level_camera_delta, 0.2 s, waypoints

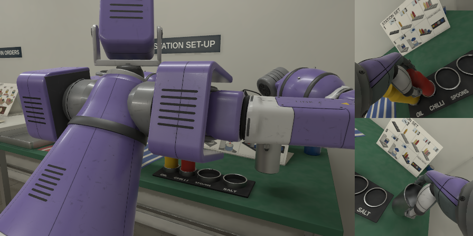R 294 232 771, 0 100 0, 46 0 89, 69, tips 15 4 124, 23 88 125, 6 88 125, -10 43 56. L 44 272 902, 0 100 0, -46 0 -89, 48, tips 15 -13 125, 24 -76 126, 6 -76 126, -10 -43 56. Base. Camera 402, 0 19 98, 100 0 0

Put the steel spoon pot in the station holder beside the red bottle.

R500499500500500500485t500519499i500492500m500490499r500500500 L501501500500500500503t500501500i500498500m500498500r500501500 B500500500
